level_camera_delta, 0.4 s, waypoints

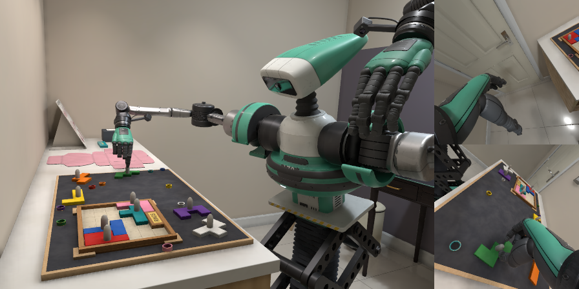R -335 281 1220, 0 100 0, 32 0 -95, 13, tips 15 27 124, 15 67 126, 6 43 74, -10 40 66, -21 39 60. L 246 40 491, 0 100 0, 77 0 63, 96, tips 15 12 123, 21 -106 124, 4 -106 125, -13 -107 122, -28 -104 102. Base. Camera 348, 1 16 99, 100 -4 0

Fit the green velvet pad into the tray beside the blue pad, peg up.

R499523499500500500492t500506500i501492500m500499500r500500500l499500500 L500500500 B500500500
